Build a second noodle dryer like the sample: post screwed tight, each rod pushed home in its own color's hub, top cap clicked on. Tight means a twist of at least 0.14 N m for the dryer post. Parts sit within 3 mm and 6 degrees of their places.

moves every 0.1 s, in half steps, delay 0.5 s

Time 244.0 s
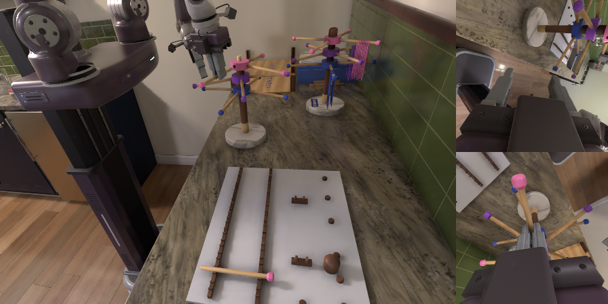C535 R488561435511598515420500559008e438452415 L467579509528565429502426433066e448472546

R499498498
R500496500
R502496504
R503498507
R503500507
R505500507
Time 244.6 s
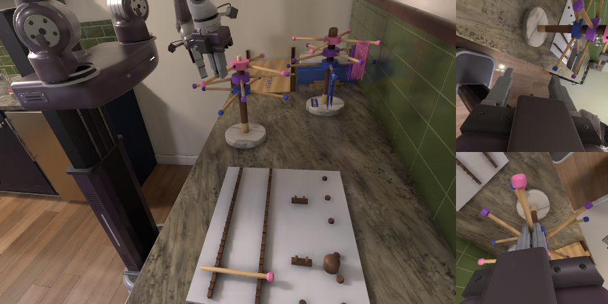C535 R489561436511598515419500559008e438452415 L467579509528565429502426433066e448472546

R505500507
R505500507
R505500507
R503500507
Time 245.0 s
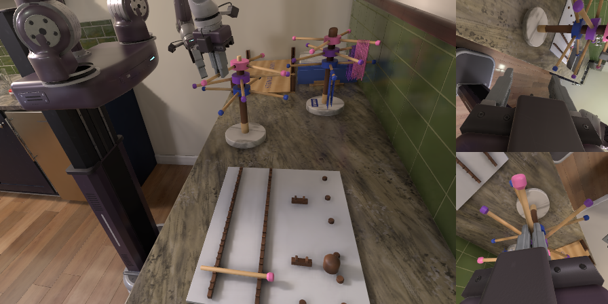C535 R490561437511598515419500559008e439453416 L467579509528565429502426433066e448472546

R504500509
hold
R500498500
R499498498
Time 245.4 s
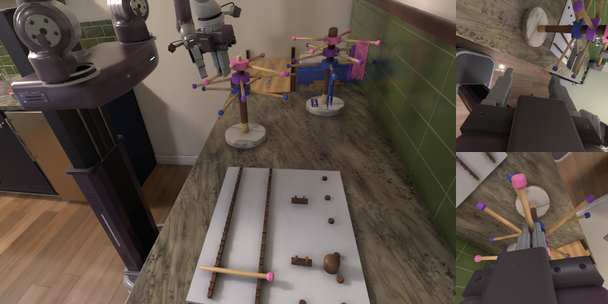C535 R491561439511598515419500559008e440453417 L467579509528565429502426433066e448472546

hold
hold
hold
R504498494499486498500
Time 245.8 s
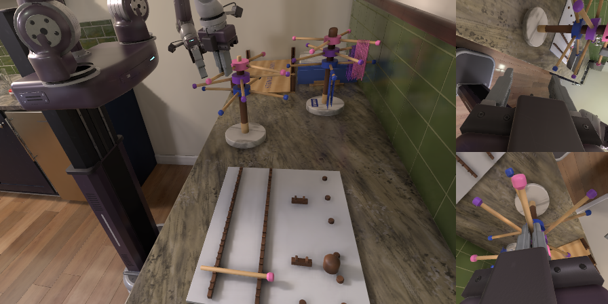C535 R492561441511598515419500559008e441454418 L467579509528565429502426433066e448472546

R514498487498470496500
R529500481497444493500
R544500481497424488500
R553498486497412484500
